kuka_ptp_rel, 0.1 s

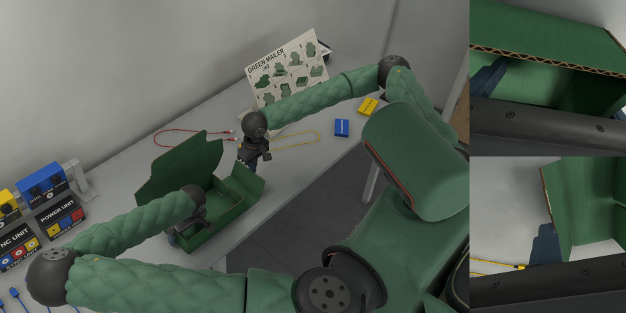R joints 81 50 -97 117 79 -79 70, 664 -189 68, -1 2 -100, 3 100 2, 0. L joints 93 41 -119 120 63 -65 85, 661 134 18, 23 1 -97, 4 100 2, 109. Torso joints 685. Base. Camera -109 674 1296, 50 -50 -71, -71 -70 0

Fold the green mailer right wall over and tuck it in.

R: PTP_REL {A1 -1.33, A2 1.71, A3 0.99, A4 -0.45, A5 1.41, A6 3.24, A7 -2.75}
R: GRIP(0.5)
L: GRIP(110.0)
